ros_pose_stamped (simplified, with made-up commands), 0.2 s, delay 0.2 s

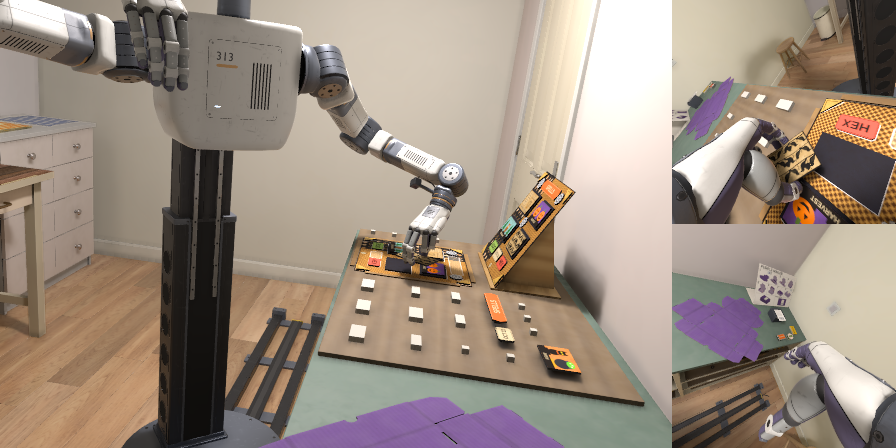R 478 -261 479, 0 0 -100, 100 0 0, 96, tips 15 -12 123, 21 106 124, 4 106 125, -13 107 122, -28 104 102. L 207 472 66, 0 0 -100, -33 94 0, 58, tips 15 -11 124, 24 -84 125, 6 -84 125, -10 -40 64, -21 -40 58. Base. Camera 1285 -484 517, -81 52 -26, 52 85 10
right_pose: {position: {x: 0.4780, y: -0.2607, z: 0.4787}, orientation: {x: -0.708, y: -0.707, z: 0.000, w: 0.000}}
right_gripper: {position: 0.0960}
right_thumb: {thumb_x: 0.0150, thumb_y: -0.0121, thumb_z: 0.1231}
right_index: {index_x: 0.0211, index_y: 0.1057, index_z: 0.1242}
right_middle: {middle_x: 0.0040, middle_y: 0.1063, middle_z: 0.1253}
right_ring: {ring_x: -0.0125, ring_y: 0.1067, ring_z: 0.1216}
right_little: {little_x: -0.0281, little_y: 0.1044, little_z: 0.1022}
left_pose: {position: {x: 0.2068, y: 0.4724, z: 0.0655}, orientation: {x: 0.168, y: -0.986, z: -0.002, w: 0.000}}
left_gripper: {position: 0.0580}
left_thumb: {thumb_x: 0.0152, thumb_y: -0.0106, thumb_z: 0.1242}
left_index: {index_x: 0.0236, index_y: -0.0836, index_z: 0.1254}
left_middle: {middle_x: 0.0060, middle_y: -0.0836, middle_z: 0.1254}
left_ring: {ring_x: -0.0099, ring_y: -0.0401, ring_z: 0.0642}
left_little: {little_x: -0.0209, little_y: -0.0397, little_z: 0.0578}
base: {forward: 0.0000, left: 0.0000, turn_left: 0.000}

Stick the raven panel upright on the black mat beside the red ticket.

right_pose: {position: {x: 0.4781, y: -0.2606, z: 0.4785}, orientation: {x: -0.708, y: -0.707, z: -0.001, w: 0.001}}
right_thumb: {thumb_x: 0.0149, thumb_y: -0.0120, thumb_z: 0.1231}
left_pose: {position: {x: 0.1644, y: 0.4747, z: 0.0654}, orientation: {x: -0.119, y: -0.993, z: 0.000, w: 0.003}}
left_gripper: {position: 0.0560}
left_thumb: {thumb_x: 0.0151, thumb_y: -0.0116, thumb_z: 0.1242}
left_middle: {middle_x: 0.0060, middle_y: -0.0828, middle_z: 0.1254}
left_ring: {ring_x: -0.0099, ring_y: -0.0400, ring_z: 0.0641}
left_little: {little_x: -0.0206, little_y: -0.0398, little_z: 0.0577}
